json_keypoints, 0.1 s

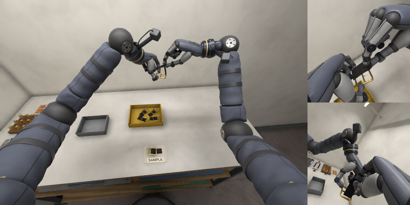R 581 -53 379, 3 69 -73, 16 71 68, 0, tips 16 40 122, 16 55 123, 7 45 63, -10 43 56, -22 41 51. L 587 -22 314, -13 -43 -89, -97 22 4, 21, tips 18 -22 107, 17 -71 108, 7 -44 67, -10 -42 59, -22 -40 54. Base. Head 0 46. Camera 131 0 618, 69 0 -72, 0 -100 0
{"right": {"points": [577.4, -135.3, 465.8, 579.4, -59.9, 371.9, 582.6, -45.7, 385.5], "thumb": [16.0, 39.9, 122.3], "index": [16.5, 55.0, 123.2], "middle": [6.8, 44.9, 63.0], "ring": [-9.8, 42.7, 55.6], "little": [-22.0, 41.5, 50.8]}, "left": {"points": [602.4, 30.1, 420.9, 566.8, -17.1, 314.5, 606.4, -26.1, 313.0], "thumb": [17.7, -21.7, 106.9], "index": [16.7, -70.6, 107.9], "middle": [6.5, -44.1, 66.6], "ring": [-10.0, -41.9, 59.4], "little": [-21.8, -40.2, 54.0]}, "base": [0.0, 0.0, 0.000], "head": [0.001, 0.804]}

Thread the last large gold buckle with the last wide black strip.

{"right": {"points": [577.8, -135.4, 459.5, 580.6, -58.7, 366.7, 584.1, -44.6, 380.6], "thumb": [16.1, 44.0, 120.9], "index": [16.6, 52.0, 122.3], "middle": [6.7, 44.4, 63.2], "ring": [-10.2, 42.1, 56.1], "little": [-21.5, 41.1, 51.3]}, "left": {"points": [602.5, 30.0, 420.9, 574.1, -18.9, 314.2, 599.1, -24.6, 313.3], "thumb": [17.4, -23.7, 105.7], "index": [17.7, -66.6, 106.1], "middle": [6.5, -44.0, 65.9], "ring": [-10.1, -42.0, 59.5], "little": [-21.5, -40.2, 54.1]}}
